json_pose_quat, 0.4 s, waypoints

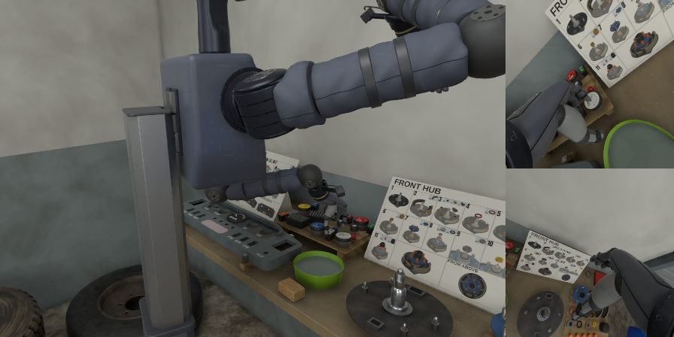R 489 -166 1439, 0 0 -100, 100 0 0, 96, tips 15 -12 123, 21 106 124, 4 106 125, -13 107 122, -28 104 102. L 462 88 982, -1 0 -100, -98 -21 1, 43, tips 15 -7 124, 15 -87 125, 6 -44 74, -10 -40 66, -21 -39 60. Base. Camera -215 -794 1492, 39 88 -27, 91 -41 -3
{"right": {"position": [0.489, -0.166, 1.439], "rotation": [0.000, -0.707, -0.707, 0.000], "gripper": 0.096, "thumb": [0.015, -0.012, 0.123], "index": [0.021, 0.106, 0.124], "middle": [0.004, 0.106, 0.125], "ring": [-0.013, 0.107, 0.122], "little": [-0.028, 0.104, 0.102]}, "left": {"position": [0.462, 0.088, 0.982], "rotation": [0.002, 0.777, -0.630, -0.002], "gripper": 0.043, "thumb": [0.015, -0.007, 0.124], "index": [0.015, -0.087, 0.125], "middle": [0.006, -0.044, 0.074], "ring": [-0.010, -0.040, 0.066], "little": [-0.021, -0.039, 0.060]}, "base": [0.000, 0.000, 0.000]}

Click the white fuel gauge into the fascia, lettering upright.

{"right": {"position": [0.490, -0.166, 1.438]}, "left": {"position": [0.513, 0.109, 0.972], "rotation": [0.001, 0.874, -0.486, -0.002], "middle": [0.006, -0.044, 0.075]}, "base": [0.000, 0.000, -0.001]}
